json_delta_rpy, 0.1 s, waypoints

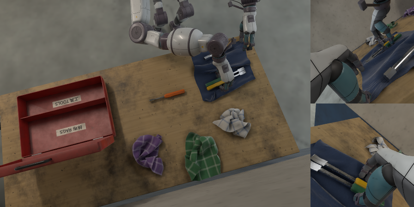R 903 6 823, -1 -2 -100, 99 11 -1, 45, tips 21 22 153, 30 88 155, 6 88 154. L 733 206 838, 40 -9 -91, -89 19 -41, 60, tips 21 -18 153, 30 -98 155, 6 -98 154. Base. Camera 1279 -448 2020, -29 5 -96, 30 95 -4

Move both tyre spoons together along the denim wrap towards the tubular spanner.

{"right": {"position": {"x": 0.7, "y": -0.4, "z": -0.4}, "rotation": {"roll": 0.1, "pitch": -0.1, "yaw": -0.7}, "grip": 0.36, "thumb": {"thumb_x": 0.1, "thumb_y": -0.5, "thumb_z": 0.0}, "index": {"index_x": 0.0, "index_y": -4.3, "index_z": 0.0}, "middle": {"middle_x": 0.0, "middle_y": -3.5, "middle_z": 0.0}}, "left": {"position": {"x": -0.3, "y": -0.1, "z": -0.4}, "rotation": {"roll": -0.2, "pitch": 0.0, "yaw": -0.3}, "grip": 0.51, "thumb": {"thumb_x": -0.5, "thumb_y": 1.2, "thumb_z": 0.2}, "index": {"index_x": 0.0, "index_y": -0.2, "index_z": 0.0}}, "base": {"forward": -0.6, "left": 0.0, "turn_left": 0.0}}
